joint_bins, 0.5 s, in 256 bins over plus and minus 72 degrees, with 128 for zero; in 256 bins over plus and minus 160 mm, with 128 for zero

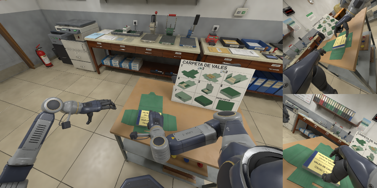R joints 40 60 -123 125 -15 -100 112, 426 -106 53, 46 4 -88, 86 -27 44, 41, tips 15 9 124, 15 85 125, 6 44 74, -10 40 66, -21 39 60. L joints 61 48 -67 94 87 -77 -51, 475 160 77, 8 -23 -97, -33 91 -24, 96, tips 15 36 107, 21 -130 107, 4 -130 109, -13 -131 105, -31 -125 83. Torso joints 502. Base. Camera 114 -11 586, 70 -10 -70, -14 -99 0

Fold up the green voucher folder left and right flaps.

148 151 126 138 137 165 118 108 128 128 128 128 128 128 128 128 128 128 128 128 128 128 128 128 128 128 128 128 128 128 255 128 128 128 128 128 128 128 128 128 128 128 128 128 128 128 128 128 128 128
